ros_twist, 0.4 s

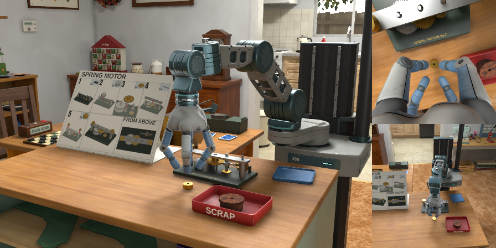R 695 -155 72, 0 0 -100, 89 46 0, 40, tips 0 -30 157, 29 0 157, 0 29 157, -29 0 157. Base. Camera 1602 384 423, -84 -50 -23, -51 86 -1

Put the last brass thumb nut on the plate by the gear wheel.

twist: {linear: {x: 0.001, y: 0.000, z: -0.019}, angular: {x: 0.00, y: 0.00, z: 0.00}}
gripper: {position: 0.040}
thumb: {thumb_x: 0.000, thumb_y: 0.000, thumb_z: 0.000}
index: {index_x: 0.000, index_y: 0.000, index_z: 0.000}
middle: {middle_x: 0.000, middle_y: 0.000, middle_z: 0.000}
ring: {ring_x: 0.000, ring_y: 0.000, ring_z: 0.000}
cmd_vel: {linear: {x: 0.000, y: 0.000}, angular: {z: 0.000}}
